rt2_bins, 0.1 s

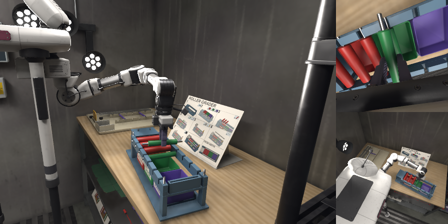R 518 -463 164, 0 0 -100, -28 -96 0, 21. Base. Camera 95 -1160 516, 52 81 -27, 85 -53 4

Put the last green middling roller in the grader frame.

0 123 111 126 128 129 135 255 128 128 128
